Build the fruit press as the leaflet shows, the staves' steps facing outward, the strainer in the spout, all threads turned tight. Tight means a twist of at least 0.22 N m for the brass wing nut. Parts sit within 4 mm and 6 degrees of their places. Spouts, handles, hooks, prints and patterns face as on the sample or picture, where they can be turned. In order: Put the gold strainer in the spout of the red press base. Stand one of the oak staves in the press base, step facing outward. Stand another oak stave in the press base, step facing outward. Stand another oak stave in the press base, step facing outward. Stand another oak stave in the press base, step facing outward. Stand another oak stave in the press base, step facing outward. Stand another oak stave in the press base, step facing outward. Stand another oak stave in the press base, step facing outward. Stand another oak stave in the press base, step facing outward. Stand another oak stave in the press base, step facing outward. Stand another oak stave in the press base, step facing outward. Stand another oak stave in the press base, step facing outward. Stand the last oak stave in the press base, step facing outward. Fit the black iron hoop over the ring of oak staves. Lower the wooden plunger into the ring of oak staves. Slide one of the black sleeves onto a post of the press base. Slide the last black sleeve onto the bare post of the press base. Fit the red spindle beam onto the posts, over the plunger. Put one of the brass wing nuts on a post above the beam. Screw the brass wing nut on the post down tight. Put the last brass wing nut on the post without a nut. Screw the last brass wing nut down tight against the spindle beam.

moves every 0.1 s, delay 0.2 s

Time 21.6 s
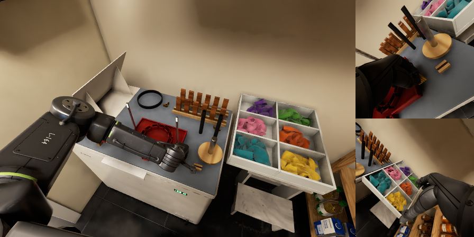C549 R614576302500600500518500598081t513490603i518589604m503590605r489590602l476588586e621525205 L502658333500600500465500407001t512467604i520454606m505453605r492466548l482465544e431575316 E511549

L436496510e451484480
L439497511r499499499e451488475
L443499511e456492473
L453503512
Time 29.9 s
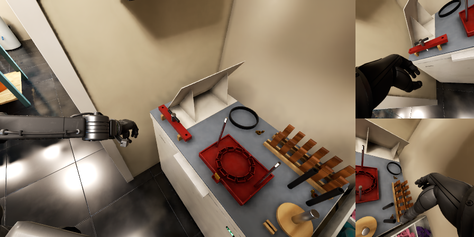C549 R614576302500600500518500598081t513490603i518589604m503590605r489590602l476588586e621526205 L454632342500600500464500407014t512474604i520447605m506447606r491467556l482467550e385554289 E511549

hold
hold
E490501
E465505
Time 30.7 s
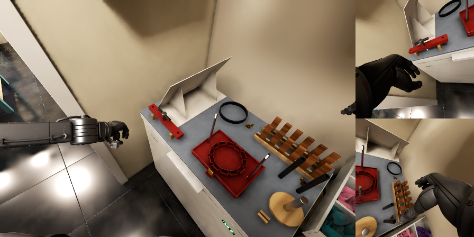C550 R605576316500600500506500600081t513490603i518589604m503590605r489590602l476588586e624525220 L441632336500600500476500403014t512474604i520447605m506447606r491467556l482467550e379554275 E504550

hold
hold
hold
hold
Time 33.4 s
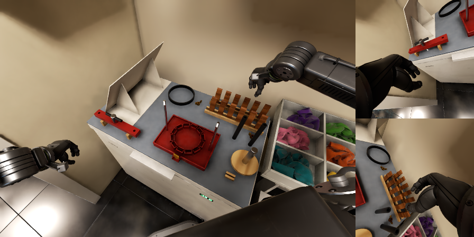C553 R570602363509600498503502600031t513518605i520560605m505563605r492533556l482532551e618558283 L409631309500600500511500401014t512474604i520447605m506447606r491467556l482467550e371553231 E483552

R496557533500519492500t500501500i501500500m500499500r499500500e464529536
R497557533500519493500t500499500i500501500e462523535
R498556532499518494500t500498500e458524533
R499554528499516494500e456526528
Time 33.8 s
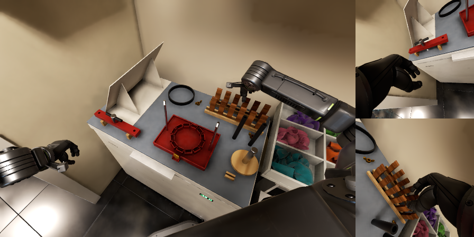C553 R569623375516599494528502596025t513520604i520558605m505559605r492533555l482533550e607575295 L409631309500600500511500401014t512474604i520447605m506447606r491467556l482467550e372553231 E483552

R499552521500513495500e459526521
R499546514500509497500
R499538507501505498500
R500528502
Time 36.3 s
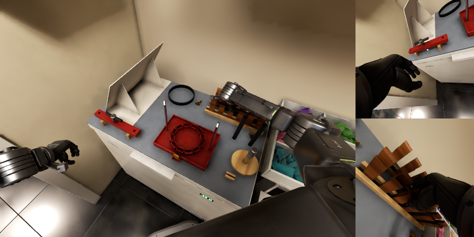C553 R569653386521597489548500588016t513525604i520554605m505552605r492534555l483533550e586589307 L409631309500600500511500401014t512474604i520447605m506447606r491467556l482467550e372553230 E483552

Rt500499500i500495500m500500499
Rt500503499i500499499m500498498
Rt501509498i499498499m500496498r499500499l500500499
Rt501515496i499496498m500493498r500500497l500500498
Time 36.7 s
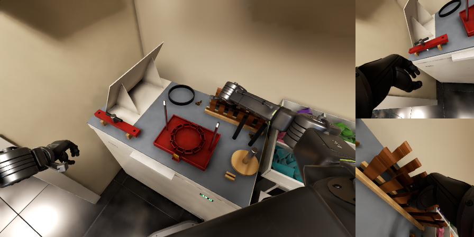C553 R569653386521597489548500588012t513525605i520549606m505549606r492534555l483533550e586589307 L409631309500600500511500401014t512474604i520447605m506447606r491467556l482467550e372553231 E483552

Ri499495498m499493497
Rt501514496i499493498m499492497r500500498l500500498
Rr500500498l500500498
Rr500500498
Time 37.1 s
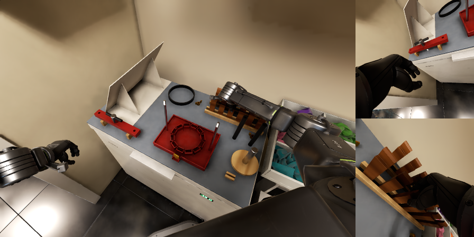C553 R569653386521597489548500588010t513527604i520549605m505549606r492533553l482533548e586589307 L409631309500600500511500401014t512474604i520447605m506447606r491467556l482467550e372553231 E483552

Rr500500498l501501498
hold
Rt501514495r500500498l500500498
R500498499
R500496499
R500490499500499500500r499501499l500501499
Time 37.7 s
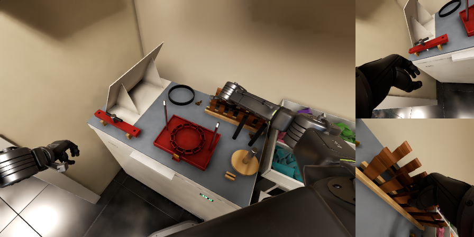C553 R569653386521597489548500588009t513527605i520549605m505548606r492533549l482534544e586589307 L409631309500600500511500401014t512474604i520447605m506447606r491467556l482467550e372553231 E483552

R500482498500497500500
R500472498500492500500
R500464498500487500500
R499459497500480500500r500501499
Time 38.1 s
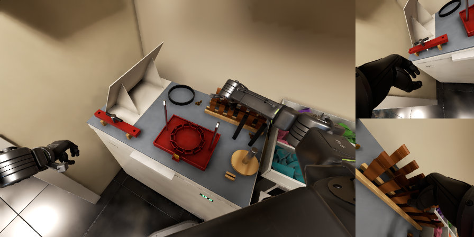C553 R569649386522597489546500589009t513527604i520549605m505548606r491534548l482535543e588588306 L409631309500600500511500401014t512474604i520447605m506447606r491467556l482467550e372553230 E483552

R498456496500475501500
R497455496500471501500
R497455496500470500500
R496456496500469500500
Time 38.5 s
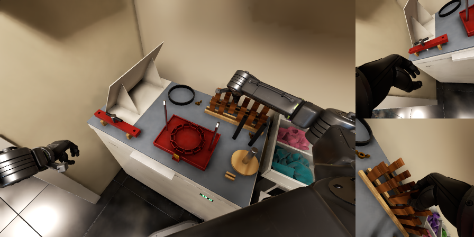C553 R568634385523597495522500597009t513527604i520549605m505548606r491535547l482535543e596581304 L409631309500600500511500401014t512474604i520447605m506447606r491467556l482467550e372553230 E483552

R495458496500469500500e521473489
R490464492500469501500
R484472488500469501500
R476482483500469501500
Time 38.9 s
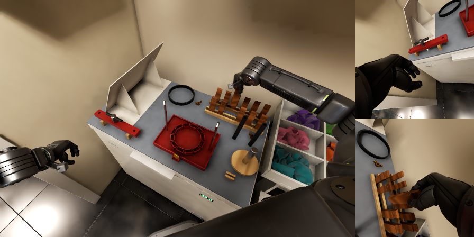C553 R566619384524597504485500599009t513527604i520549606m505548606r491535547l482535543e605572300 L409631309500600500511500401014t512474604i520447605m506447606r491467556l482467550e372553231 E483552

R470489480500469501500
R465495478500469501500
R463498476500469501500
R461499476500469501500
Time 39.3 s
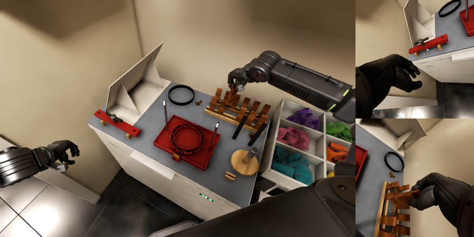C553 R558613379520597513449499586009t513527604i520549606m505548606r491535547l482535543e609567296 L409631309500600500511500401014t512474604i520447605m506447606r491467556l482467550e372553231 E483552

R461500475500469501500
R461500476500469501500
R462500476500469501500
R465502478500469501500
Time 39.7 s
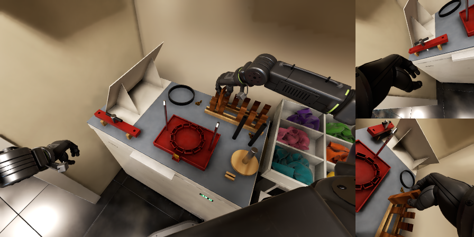C553 R544613371514597520421499561009t513527604i520549606m505548606r491535547l482535543e609567296 L409631309500600500511500401014t512474604i520447605m506447606r491467556l482467550e372553231 E483552

R469506480500469501500
R476512484500469501500t500513496m500492496r500501499
R484518489500469501500
R491523493500469501500
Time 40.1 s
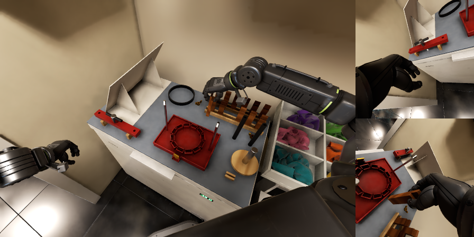C553 R532615364505597524404499527009t513527604i520549606m505548606r491535547l482535543e607569298 L409631309500600500511500401014t512474604i520447605m506447606r491467556l482467550e372553231 E483552

R495527496500469501500
R498529497500469500500
R498529497500469500500e480515513
R498528497500471500500
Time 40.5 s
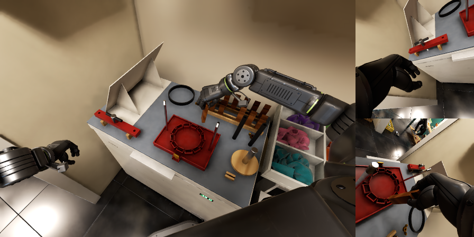C553 R528623362495597523401498489009t513526604i520549605m506548606r492536547l482535543e603574301 L409631309500600500511500401014t512474604i520447605m506447606r491467556l482467550e372553231 E483552

R499527498500474500500
R499526498501481500500
R500522498501487500500
R500517498501493500500
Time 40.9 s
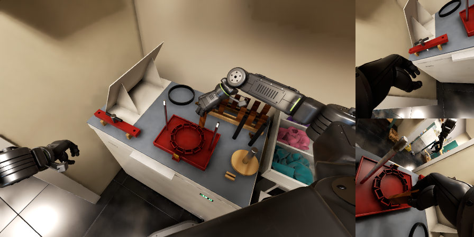C553 R527633361487597520410497456009t513526604i520549605m506548606r492536547l482535543e596579305 L409631309500600500511500401014t512474604i520447605m506447606r491467556l482467550e372553230 E483552

R500511498
hold
hold
hold
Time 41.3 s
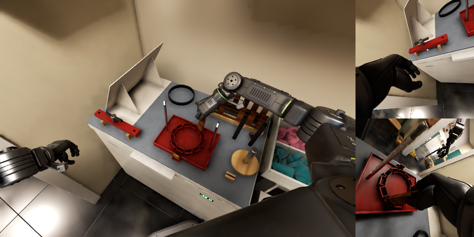C553 R527639361485597519415497448009t513526604i520549605m506548606r492536547l482535543e592582306 L409631309500600500511500401014t512474604i520447605m506447606r491467556l482467550e372553230 E483552

hold
R501500500500498500500
R501501500500496500500
R500502499500496500500
R500503499
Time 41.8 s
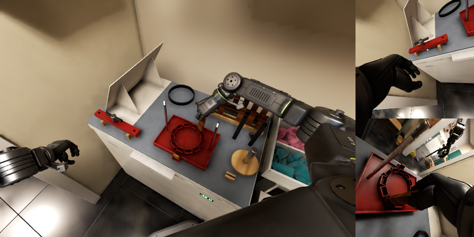C553 R527640361485597519415498447009t513526604i520549605m506548606r492536547l482535543e592583307 L409631309500600500511500401014t512474604i520447605m506447606r491467556l482467550e372553231 E483552

R500504499
R501505499
R501505499
R501505499
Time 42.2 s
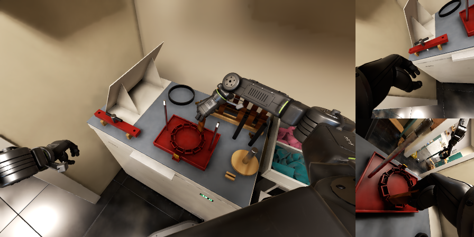C553 R527641361485597519417498445009t513526604i520549605m506548606r492536547l482535543e590583307 L409631309500600500511500401014t512474604i520447605m506447606r491467556l482467550e372553230 E483552

R500505499
R500506499
R500506499
R500506498
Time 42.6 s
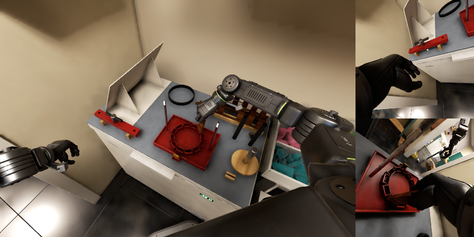C553 R527643361485597519417498445009t513526604i520549605m506548606r492536547l482535543e590584307 L409631309500600500511500401014t512474604i520447605m506447606r491467556l482467550e372553230 E483552

R500506498
R501506499
R501506499
R501505499
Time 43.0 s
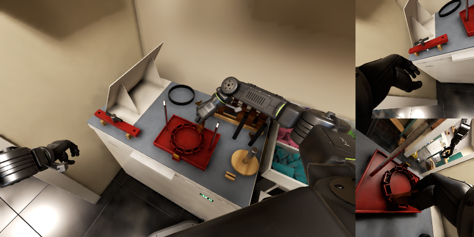C553 R527646361485597519417497445009t513526604i520549605m506548606r492536547l482535543e589585307 L409631309500600500511500401014t512474604i520447605m506447606r491467556l482467550e372553230 E483552

R500503499
R500501499
hold
hold
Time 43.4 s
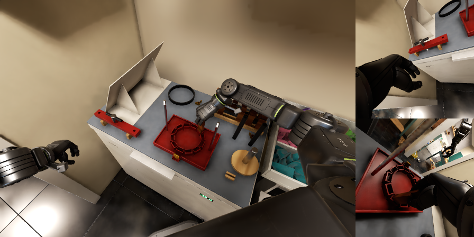C553 R527648361485597519417497445009t513526604i520549605m506548605r492536547l482535543e588586307 L409631309500600500511500401014t512474604i520447605m506447606r491467556l482467550e372553230 E483552

Rt500508498i500497499m499495498
Rt500501500i500499500m500499500
Rt500499500i500501500m500501500
Rt500499500i500502500m500502500
Rt500498500i500503500m500502500
Rt500498500i500503500m500503500
Rt500493500i500508500m500509500r500499502l500499502
Rt500496500r500498505l500499503
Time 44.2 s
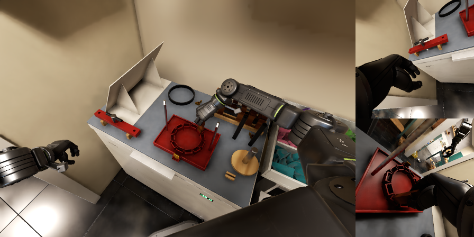C553 R527648361485597519417498445015t513524605i520551606m505550606r492536547l482535543e588586307 L409631309500600500511500401014t512474604i520447605m506447606r491467556l482467550e372553231 E483552

Rr500499504
Rl501499504
Rr500500502
Rl500499503
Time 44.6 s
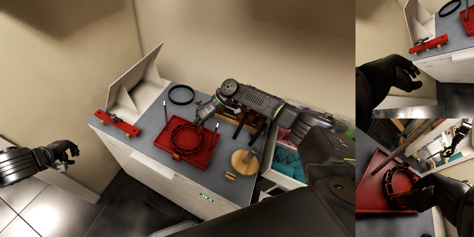C553 R527648361485597519417498445027t513519605i520559606m505559606r492534551l482534546e588586307 L409631309500600500511500401014t512474604i520447605m506447606r491467556l482467550e372553231 E483552

Rr500500502
Rr500500502
R500496499
R500491499r500500502
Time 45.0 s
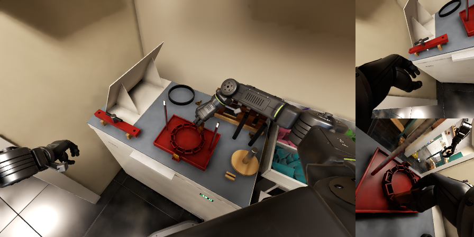C553 R527648361485597519417498445027t513519605i520559606m505559606r492534553l482532549e588586307 L409631309500600500511500401014t512474604i520447605m506447606r491467556l482467550e372553230 E483552

R501481498500501500500
R502470496500503500500
R503459493500508500500e521480495
R504450489501514500500
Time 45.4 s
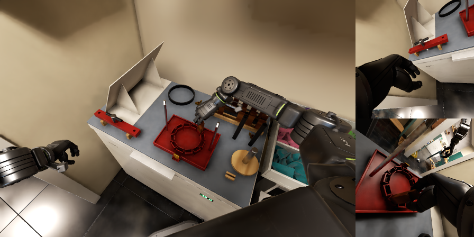C553 R527644361485597519416498445027t513519605i520559606m505559606r492534555l482532550e589585307 L409631309500600500511500401014t512474604i520447605m506447606r491467556l482467550e372553230 E483552

R506443485501519500500
R507440481501523500500
R508438479501525501500
R507438478501526501500
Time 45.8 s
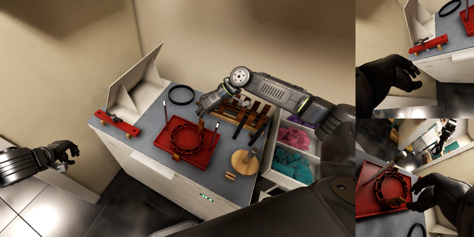C553 R529626357489597523408499461027t513519605i520559606m505559606r492534556l482532550e599577303 L409631309500600500511500401014t512474604i520447605m506447606r491467556l482467550e372553230 E483552

R507438479501527501500
R507438479501527500500
R509441482500527501500
R513447489500527501500
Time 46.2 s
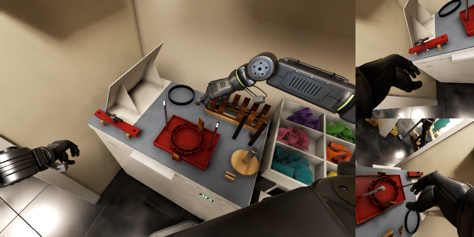C553 R531604350497596527400499493027t513519605i520559606m505559606r492534556l482532550e611565295 L409631309500600500511500401014t512474604i520447605m506447606r491467556l482467550e372553231 E483552

R520459501500528501500
R528473515499529501500
R536486528498529502500
R541496538498529502500
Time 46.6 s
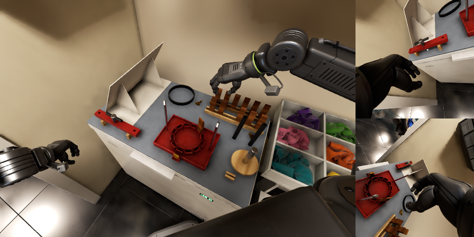C552 R537586348506596527404498527027t513519605i520559606m505559606r492534556l482532550e616555289 L409631309500600500511500401014t512474604i520447605m506447606r491467556l482467550e372553231 E483552

R545501543498529502500
R546504546498529502500
R546504546498529502500
R546504546498529502500
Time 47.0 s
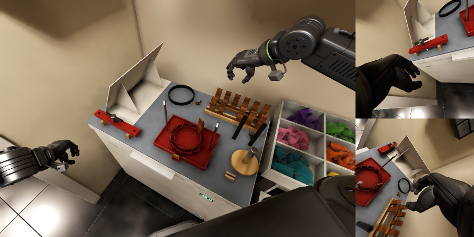C553 R552584361512597521419497559027t513519605i520559606m505559606r492534556l482532550e617553287 L409631309500600500511500401014t512474604i520447605m506447606r491467556l482467550e372553231 E483552

R546505546498529502500e490507517
R545506545498529501500
R541511540498529501500
R534519532499529501500
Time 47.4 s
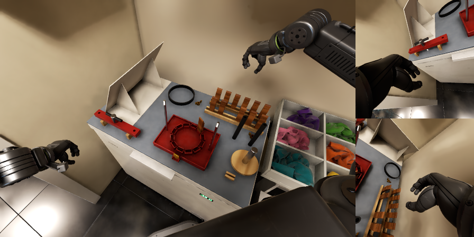C553 R568586378514598512445498584027t513519605i520559606m505559606r492534556l482532550e615556291 L409631309500600500511500401014t512474604i520447605m506447606r491467556l482467550e372553231 E483552

R525532520499529501500
R515545507500528500500
R506555496500527500500
R500561490500527500500
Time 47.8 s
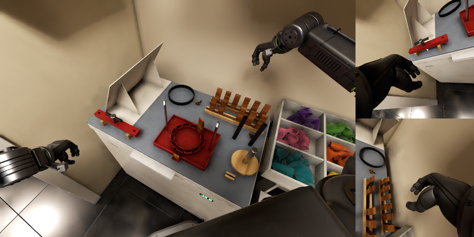C553 R580594388515599504478499598027t513519605i520559606m505559606r492534556l482532550e611559296 L409631309500600500511500401014t512474604i520447605m506447606r491467556l482467550e372553230 E483552

R498564487500527501500
R498565487500527501500
R498564487500527501500
R499563487500526500500
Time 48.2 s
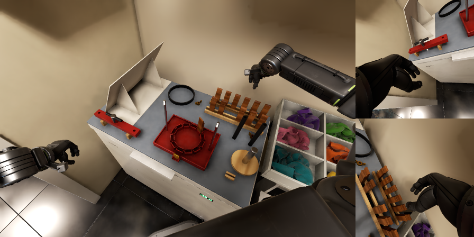C553 R580615386515599499511500599027t513519605i520559606m505559606r492534556l482532550e609565297 L409631309500600500511500401014t512474604i520447605m506447606r491467556l482467550e372553231 E483552

R499560488500523500500
R499555490500517500500
R499547493500511500500e484521506
R500538496500506500500e486516505
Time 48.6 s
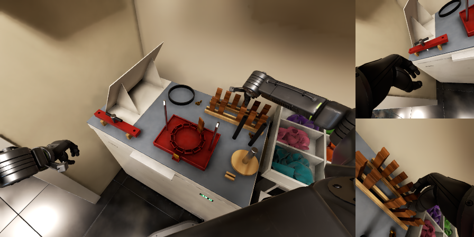C553 R580638381513599494541500591027t513519605i520559606m505559606r492534556l482532550e604575299 L409631309500600500511500401014t512474604i520447605m506447606r491467556l482467550e372553231 E483552

R500527498
R500517499501501500500
R500509499
hold
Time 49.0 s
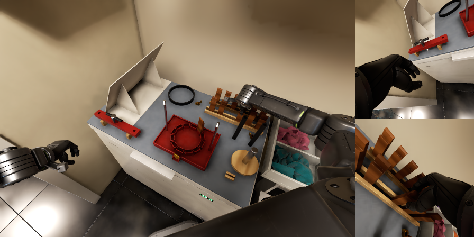C553 R580651380513599493548500588027t513519605i520559606m505559606r492534556l482532550e600582300 L409631309500600500511500401014t512474604i520447605m506447606r491467556l482467550e372553231 E483552

hold
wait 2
Rt500506500i500494500m500494500
hold
Rt500506500i500494500m500494500
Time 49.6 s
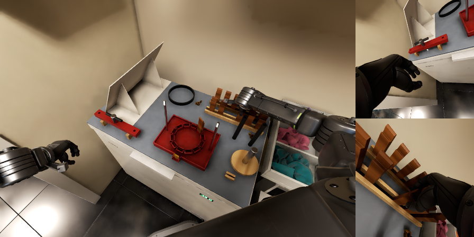C553 R580653381513599494548500588027t513519605i520559606m505559606r492534556l482532550e599583300 L409631309500600500511500401014t512474604i520447605m506447606r491467556l482467550e372553231 E483552

Rt500506500i500493500m500493500
Rt500505500i500494500m500494500
Rt500502499i500493499m500493499
Rt500506498i499497499m500497498
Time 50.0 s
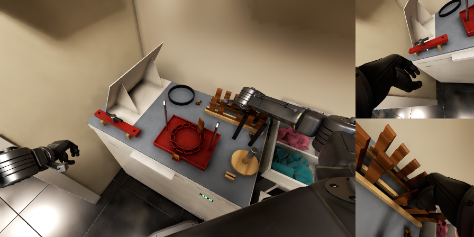C553 R580653381513599494548500588013t513526605i520551606m506552606r492534556l482532550e599583300 L409631309500600500511500401014t512474604i520447605m506447606r491467556l482467550e372553231 E483552

Rt501513496i499496498m499496497r500500498l501501499
Rt502518494i498495498m499495497l501501498
Rr500500497
Rt501515495i499493497m500493497l501500498
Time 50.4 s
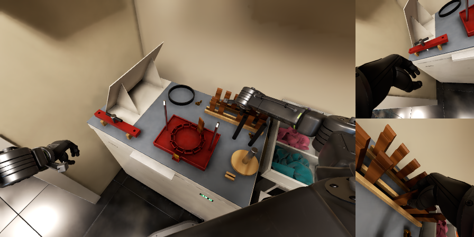C553 R580653381513599494548500588010t513526605i520549606m506549606r492534555l482533549e599583300 L409631309500600500511500401014t512474604i520447605m506447606r491467556l482467550e372553231 E483552

Ri499492497r500500498l500500498
Rr500500498l500500498
hold
Rr500500498l500500498
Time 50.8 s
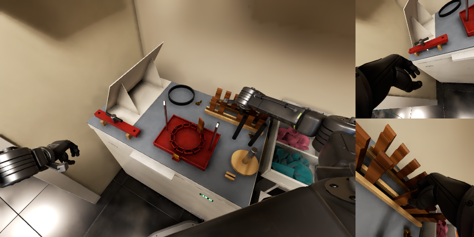C553 R580653381513599494548500588009t513528604i520549606m506549606r492534552l483533547e599583300 L409631309500600500511500401014t512474604i520447605m506447606r491467556l482467550e372553231 E483552

hold
Rr500500498l500501498
R500496498
R500490498500499500500
R500481498500497500500r500501499l500501499
R500469497500493499500
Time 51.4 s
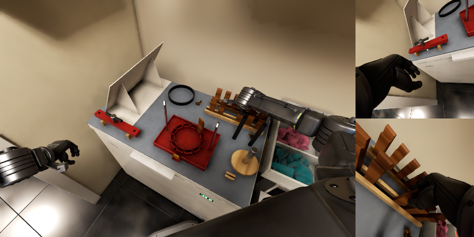C553 R580653380513599494548500588009t513528604i520549606m506549606r492534549l482534544e599583300 L409631309500600500511500401014t512474604i520447605m506447606r491467556l482467550e372553231 E483552

R500456495501487498500
R501446493502481497500
R501439491502475496500r499501499
R501435489502471495500
